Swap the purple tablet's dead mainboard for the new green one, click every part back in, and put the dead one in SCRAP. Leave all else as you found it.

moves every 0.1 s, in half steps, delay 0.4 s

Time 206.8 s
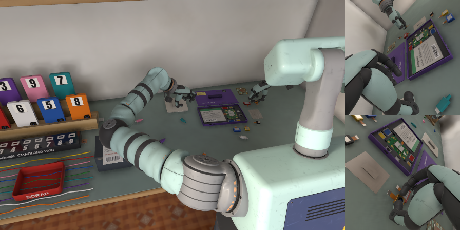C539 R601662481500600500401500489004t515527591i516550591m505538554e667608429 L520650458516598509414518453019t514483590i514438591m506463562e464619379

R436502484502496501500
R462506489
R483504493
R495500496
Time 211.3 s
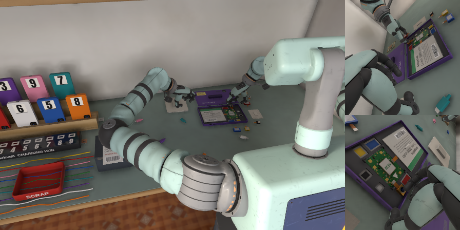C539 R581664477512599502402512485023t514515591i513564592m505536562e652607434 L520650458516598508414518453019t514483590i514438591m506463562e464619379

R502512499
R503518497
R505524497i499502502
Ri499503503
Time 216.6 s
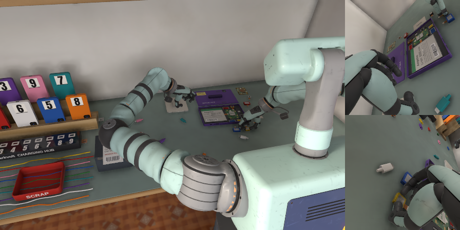C539 R585668439500600500400500496006t515526590i515552591m505536557e676604424 L520650458516598508414518453019t514483590i514438591m506463562e464619379

R501480498t501510496i502491496m500500498e496486501
R500474500m500501498
R492472512500496500500
R486476527500492500500
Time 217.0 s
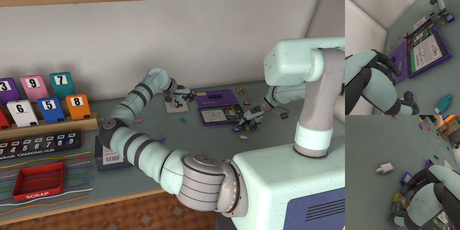C539 R585667440500600500400500496006t514526591i515552592m505537555e676603424 L520650458516598508414518453019t514483590i514438591m506463562e464619379

R479484546500490500500
R474494555502488501500
R479502544502490501500
R488508526502494501500
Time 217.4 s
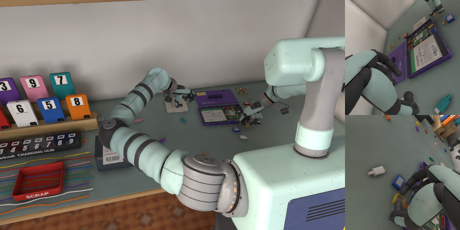C539 R583662443500600500400500493006t514526591i516552592m505538553e674601425 L520650458516598509414518453019t514483590i514438591m506463562e464619379

R495506511
hold
hold
hold
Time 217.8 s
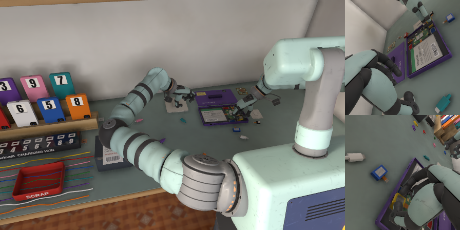C539 R579663452500600500401500486006t514526591i516552592m505538553e667605429 L520650458516598508414518453019t514483590i514438591m506463562e464619379

R502498499498504499500
R502500499496508499500
R502502499496512499500
R502504499498512499500
R503506497
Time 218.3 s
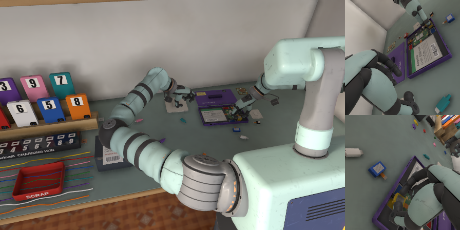C539 R579663453500600500401500486006t514526591i516552592m505538553e667605429 L520650458516598508414518453019t514483590i514438591m506463562e464619379

R503506497
R501506498
R501506498
R501504498
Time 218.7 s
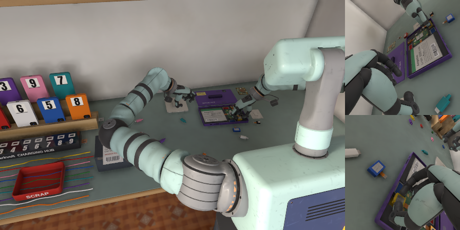C539 R579665453500600498400500494006t514526591i516552592m505538553e668605429 L520650458516598508414518453019t514483590i514438591m506463562e464619379

Rt502510495
hold
hold
R501498498t501505498i500495498
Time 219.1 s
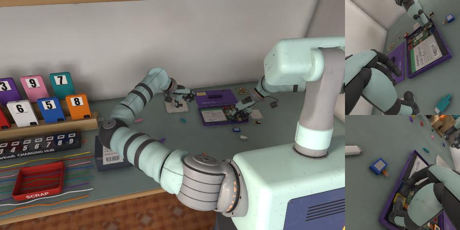C539 R579666453500600498400500494006t514526591i516552592m505538553e667606429 L520650458516598508414518453019t514483590i514438591m506463562e464619379

Rt499500500i500499500
R501496498t499499500i500501500
Rt499498500i500502500
R501494498t500497500i500503500
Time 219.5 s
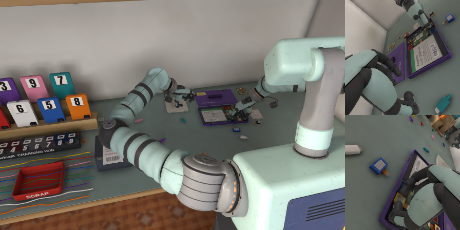C539 R579666453500600498400500494006t515526591i516552592m505538553e667606429 L520650458516598508414518453019t514483590i514438591m506463562e464619379

R503492497t500493500i499508500m500499504
R505488497501498496500t499490500i498511500m500500505
R509486498502496494500m500500505
R516490501503494490500m500500505
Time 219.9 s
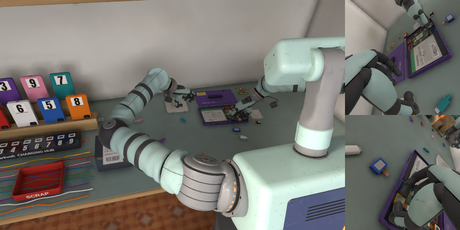C539 R579666453500600498400500494008t514525591i516553592m505538553e667606429 L520650458516598508414518453019t514483590i514438591m506463562e464619379

R524494503504492487500m500499504
R522494502504492487500m500499503
R516494501503492488500m500499502
R511496499
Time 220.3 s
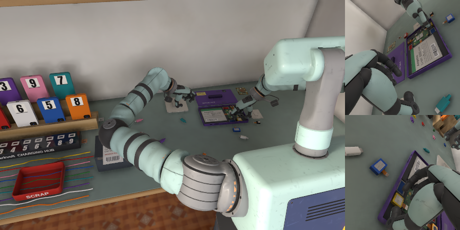C539 R581664453505600499401504491023t513515591i514564592m505538559e668604429 L520650458516598508414518453019t514483590i514438591m506463562e464619379

hold
hold
hold
R501502498
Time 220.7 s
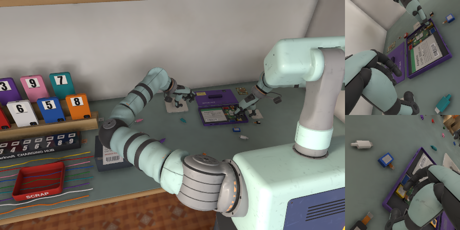C539 R585664454512599502402512486023t513514591i514564592m505536562e667602429 L520650458516598508414518453019t514483590i514438591m506463562e464619379

R502506499
R502508499
R501508498
R501510498i499500500
R502514499
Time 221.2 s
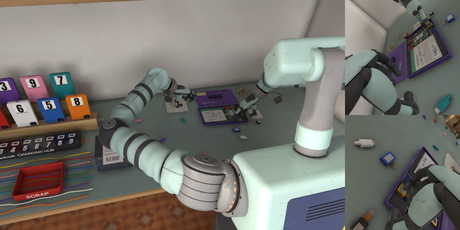C539 R586665454512599502402512486023t513514591i514564592m505536562e668603429 L520650458516598508414518453019t514483590i514438591m506463562e464619379

R502520499e493506504
R504524499i499502503
R506522500i498503504
Ri498504505
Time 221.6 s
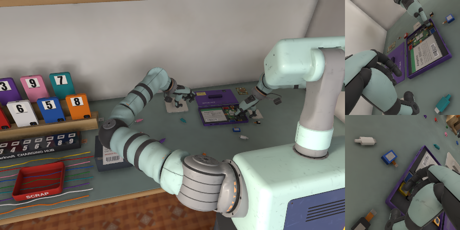C539 R585666454512599502402512486023t513514591i514563590m505536562e667604429 L520650458516598509414518453019t514483590i514438591m506463562e464619379

Ri498505506
hold
R506518500t501503500i499502506
R506512500t500502499i499501503
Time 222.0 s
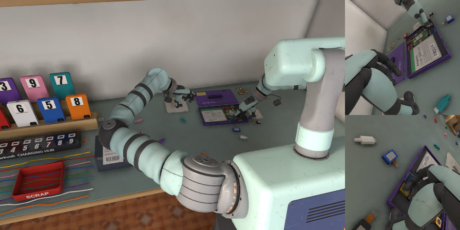C539 R585667454510599502402510486022t513514591i514562588m505536562e667604429 L520650458516598509414518453019t514483590i514438591m506463562e464619379

R506504500t501505499i500498502m500500498
R506498500t501508498i501494500m500500497
R506492500t501509498i501492500
R503482497i501493499m500500497
R498474493t499495501i499505502m500500503
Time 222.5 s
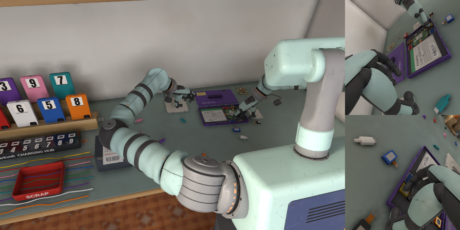C539 R585666454510599501402510486020t513516590i514562589m505536562e667603429 L520650458516598508414518453019t514483590i514438591m506463562e464620379

R483478480499502504500t499493502
R468486466499504510500
R457494454499504512500
R454498451498504514500
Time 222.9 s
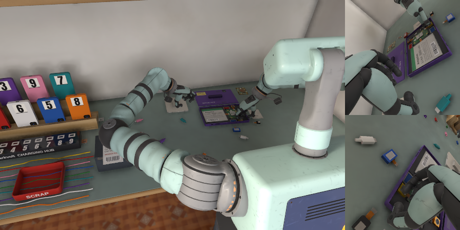C539 R586664454512599502402512486008t514525588i515554589m505536559e668601429 L520650458516598508414518453019t514483590i514438591m506463562e464619379

R463502460499504512500
R477506473
R489506487499500504500
hold
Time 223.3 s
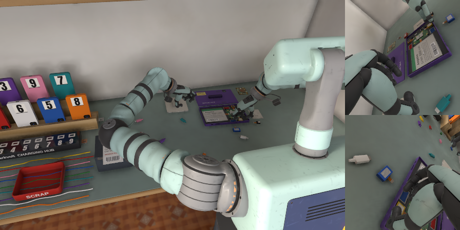C539 R578662446505600500401505489018t513518590i514562591m505536563e666602429 L520650458516598508414518453019t514483590i514438591m506463562e464619379

hold
hold
R502502486500504500500t500499500
R503508476500506500500
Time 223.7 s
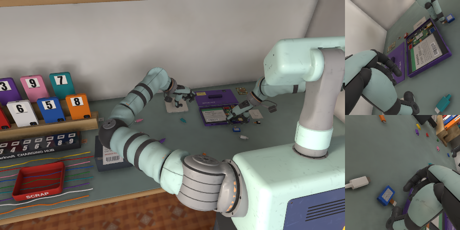C539 R573664442500600500401500490019t513518590i514562591m505536563e665603430 L520650458516598509414518453019t514483590i514438591m506463562e464619379

R502514478502504501500e500498500
R501516484
R501510490500502500500
R501506496
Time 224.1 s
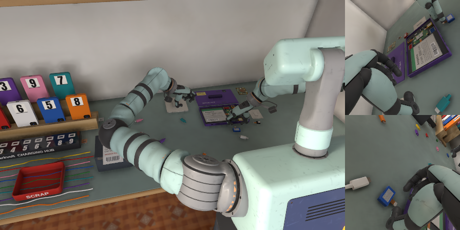C539 R574664440500600499400500492019t513517590i514562591m505536563e666603429 L520650458516598508414518453019t514483590i514438591m506463562e464619379

hold
hold
hold
Rt501505500i501495500
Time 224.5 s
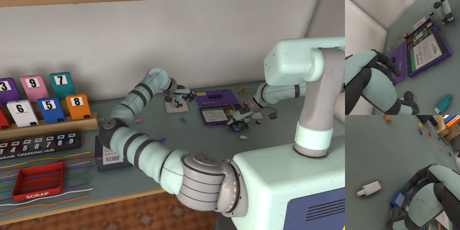C539 R574668438500600500400500494019t513517590i514562591m505536563e666603429 L520650458516598508414518453019t514483590i514438591m506463562e464619379

hold
hold
Rt500498500i499500500
Rt500502499i500497499m500500499
Rm500500498
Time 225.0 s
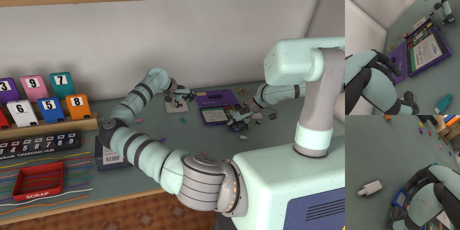C539 R574668438500600500400500494015t514520590i514559591m505536563e666603429 L520650458516598508414518453019t514483590i514438591m506463562e464619379

Rt500503499i500496499m500500497
Rt500504499
Rm500500498
Rm500500498
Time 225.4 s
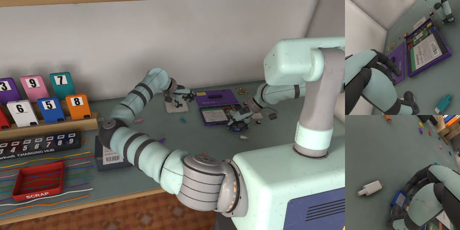C539 R574668438500600500400500494015t514520590i514558591m505536562e666603429 L520650458516598508414518453019t514483590i514438591m506463562e464619379

Ri501495499
hold
R501494498t500506498i501493498m500501498
R501486498
R501478496t501507498i501492497m500500498
R499474504500498500500
R496474520500496500500t501509497i502491496m500500498
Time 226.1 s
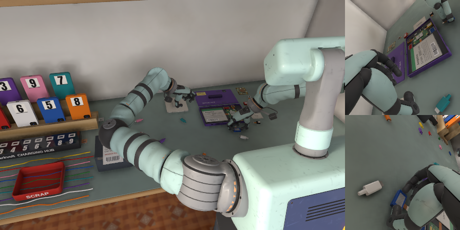C539 R574668438500600500400500494015t514520591i514558592m505536558e666603429 L520650458516598508414518453019t514483590i514438591m506463562e464619379

R495480538500494500500
R493488554500492500500t501510496i502490496m500501498
R493498554500492500500
R495506538500494500500
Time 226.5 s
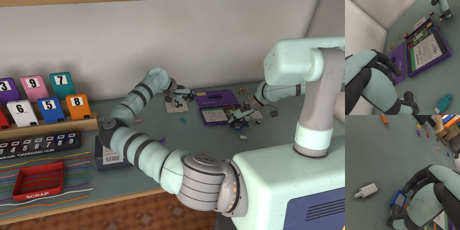C539 R574663439500600500400500492015t514520591i514558592m505537556e666601429 L520650458516598509414518453019t514483590i514438591m506463562e464619379

R499506518
R501502504
R500498500502500501500
hold
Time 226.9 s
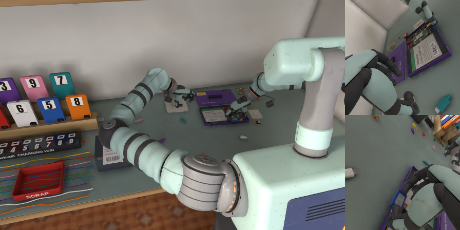C539 R572662450500600499401500487015t515520591i515558592m505538554e662605431 L520650458516598508414518453019t514483590i514438591m506463562e464619379

hold
hold
R504502499
R508506500
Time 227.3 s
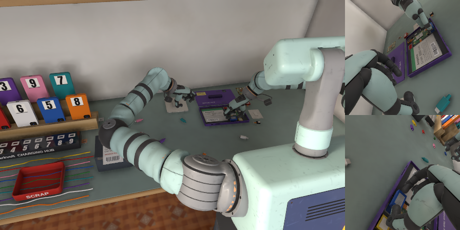C539 R572663452500600500401500486015t515520591i515558592m505538554e661605431 L520650458516598508414518453019t514483590i514438591m506463562e464619379

R508508500
R504508499
R501506498501498498500
R499506498
hold
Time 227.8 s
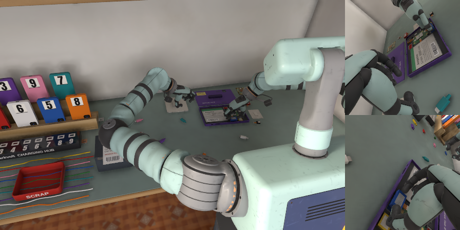C539 R572665452500600500401500486015t515520591i515558592m505538554e662606431 L520650458516598508414518453019t514483590i514438591m506463562e464619379

hold
R501498498t500508497i501492497m500500499
R501496498t500503499i500497499
Rt500499500i500501500m500500501
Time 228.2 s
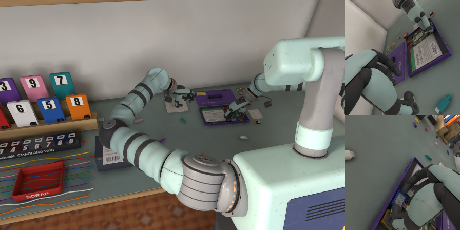C539 R573666452501600500401501485015t515520591i515558592m505538554e661607431 L520650458516598508414518453019t514483590i514438591m506463562e464619379

R501494498t500498500m500500501
R502490499i500502500
R502488501501498502500t500499500m500499502
R500490500m500499505
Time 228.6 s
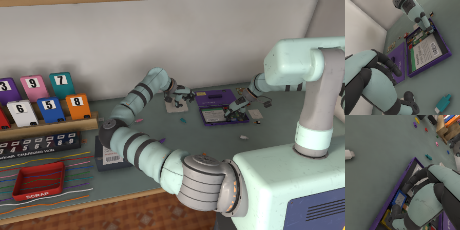C539 R573666452501600500401501485015t515520591i515558592m505538553e661607431 L520650458516598508414518453019t514483590i514438591m506463562e464619379

Ri499501500m500499506
R501496498t499501500m500500505
Rm500500504
Rt500503500i500497500
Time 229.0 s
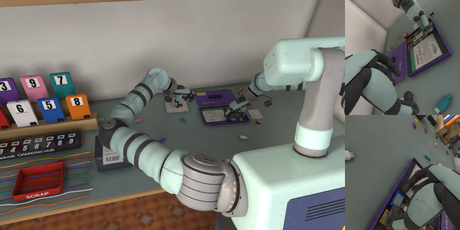C539 R573665453500600500401500484018t515518591i515559592m505537555e662607431 L520650458516598508414518453019t514483590i514438591m506463562e464619379

Rt501505500i501495500
R502496499498500499500i501495500
Ri500495500
R501500498t500502500i500496500
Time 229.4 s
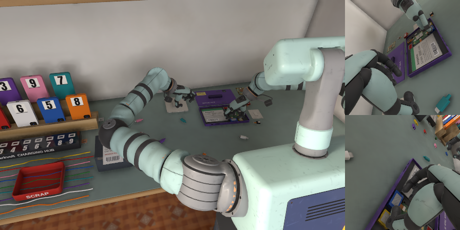C539 R573665453500600500401500484017t514519591i514560592m505537561e662607431 L520650458516598508414518453019t514483590i514438591m506463562e464619379

R501502498
R501502498t500502500i500499500
Rt499499499i500498499
R501502496t500502498i501496498m500500499
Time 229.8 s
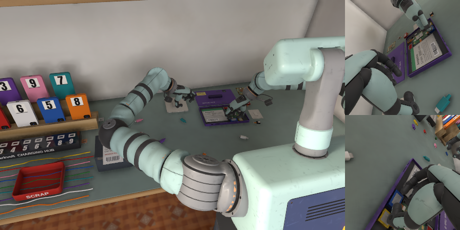C539 R573665453500600499401500484009t515523591i515554592m505537562e662607431 L520650458516598508414518453019t514483590i514438591m506463562e464619379

R501504496t500499500i500499500m500500501
R501506498t500503499i500497499m500500499
R501508498t500501501i499503501m500500501
R501514498
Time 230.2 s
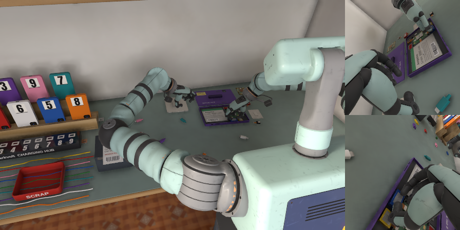C539 R573666453500600500401500484007t514525590i515552591m505537562e662607431 L520650458516598508414518453019t514483590i514438591m506463562e464619379

R501518498t500501501i499504502
R502522499i499504503
R500522500i500502502
Rt501503500i500498500m500500498
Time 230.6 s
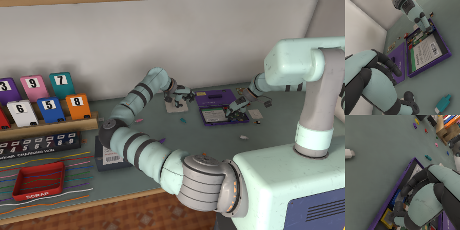C539 R573666452500600500401500484004t514526589i515550590m506536562e661608431 L520650458516598509414518453019t514483590i514438591m506463562e464619379

Rt501507498i501495499m500500497
Rt501508498i501494499
R502518499t501506499m500500498
R507508498t500499502i499500502m500500499
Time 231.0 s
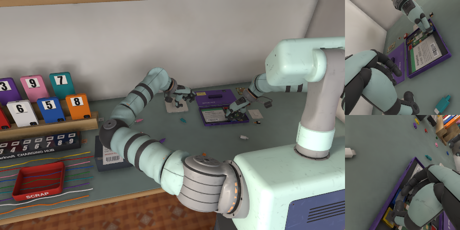C539 R573667452499600500401499485004t514527589i516551589m506536563e661609431 L520650458516598509414518453019t514483590i514438591m506463562e464619379

R509500498t499490504i498509504m500500502e500492500
R509494498t499485505i498514505e500490500
R504488499t499485505i498515505
R502480499t499486504i498512503m500500502
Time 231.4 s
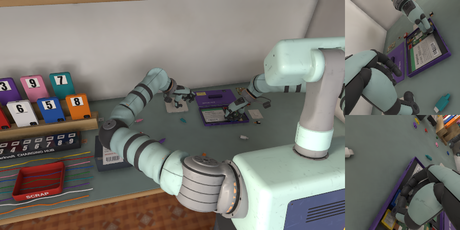C539 R572667452500600500401499484000t515533586i516547586m506536559e661609432 L519650458516598508414518453019t514483590i514438591m506463562e464619379

R503474503t499493500i498508501
R517478521502502501500t500499499i500501500
R533486545i500498500
R546494565500504500500
